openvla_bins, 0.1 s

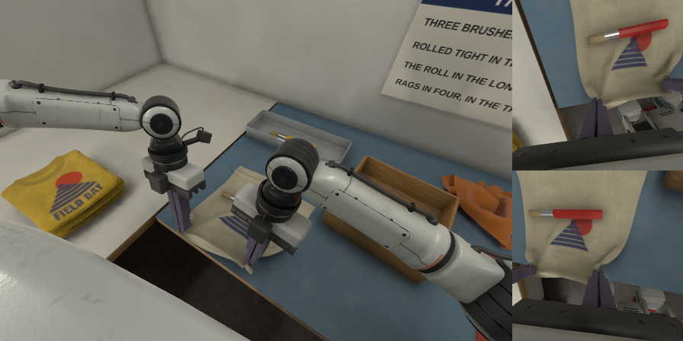R -9 183 481, -23 74 64, 81 51 -29, 2. L -170 124 535, -3 84 55, 84 31 -44, 2. Base. Head 25 48. Camera 523, 0 -67 -74

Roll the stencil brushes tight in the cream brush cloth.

126 131 127 126 127 129 7 125 131 128 126 128 128 8 128 128 128 128 128
